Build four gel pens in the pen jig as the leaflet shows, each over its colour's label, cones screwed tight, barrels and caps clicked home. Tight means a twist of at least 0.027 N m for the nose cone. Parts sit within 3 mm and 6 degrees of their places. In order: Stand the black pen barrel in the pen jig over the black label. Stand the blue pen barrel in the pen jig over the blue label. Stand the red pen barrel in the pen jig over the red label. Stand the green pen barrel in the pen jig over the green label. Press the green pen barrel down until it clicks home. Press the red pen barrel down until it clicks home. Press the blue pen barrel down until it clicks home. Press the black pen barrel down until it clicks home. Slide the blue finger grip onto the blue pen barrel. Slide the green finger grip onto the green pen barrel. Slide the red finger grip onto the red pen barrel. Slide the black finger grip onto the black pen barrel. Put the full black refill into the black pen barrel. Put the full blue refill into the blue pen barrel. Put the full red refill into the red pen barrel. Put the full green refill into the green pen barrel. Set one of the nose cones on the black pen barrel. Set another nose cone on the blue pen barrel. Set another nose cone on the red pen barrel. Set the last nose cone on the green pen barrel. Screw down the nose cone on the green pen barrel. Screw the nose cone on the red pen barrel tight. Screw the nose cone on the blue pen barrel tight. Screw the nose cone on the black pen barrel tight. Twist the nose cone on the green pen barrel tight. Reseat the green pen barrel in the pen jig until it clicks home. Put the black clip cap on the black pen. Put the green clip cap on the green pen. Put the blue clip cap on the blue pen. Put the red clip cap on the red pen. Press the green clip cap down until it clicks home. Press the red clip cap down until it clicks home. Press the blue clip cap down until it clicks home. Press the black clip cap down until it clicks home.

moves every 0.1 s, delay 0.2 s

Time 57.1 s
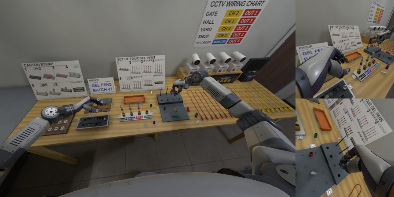C549 R554640382501600500430501572001t515538625i524553625m506555625r490540565l479539559e609596293 L426630342572568511486530406024t515473624i521434626m504434626r488433622l473431609e369599234 E493549

Rr500500497
hold
hold
R500485500
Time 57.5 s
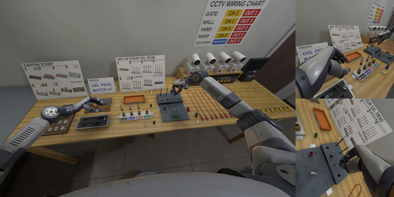C549 R554640382501600500430501572000t515539625i524552626m506555626r490540562l479539556e609596293 L426630342572568511486530406024t515473624i521434626m504434626r488433622l473431609e369599234 E493549

R498469499
R493456496i499498499r499501499l500501499
R485457491500499500500e504484507
R475461486
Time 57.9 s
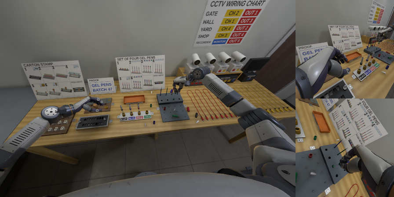C549 R553629381501600500430500572000t515539625i524551626m507555626r490541561l479540556e610593294 L426630342572568511486530406024t515473624i521434626m504434626r488433622l473431609e369599234 E493549

R466469482
R459482478499499500500
R455493476
R453500475500498500500
